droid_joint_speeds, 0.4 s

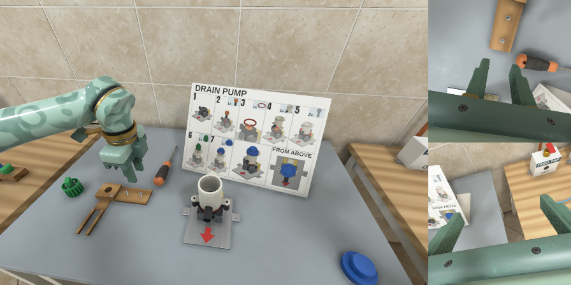R joints 67 101 -12 128 -119 96 10, 433 -422 390, 77 -7 -63, -7 -100 3, 110. L joints 97 54 -81 111 -135 119 107, 488 261 124, 3 5 -100, 100 0 3, 30. Torso joints 242. Base. Head 8 39. Camera 193 12 487, 77 10 -63, 13 -99 0

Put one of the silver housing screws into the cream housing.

[0.00, 0.00, 0.00, 0.00, 0.00, 0.00, 0.00, 0.00, -0.49, 0.14, 0.10, -0.18, 0.01, -0.43, 0.35, 0.73, 0.000, 0.000, 0.000, 0.000, 0.00, 0.00]
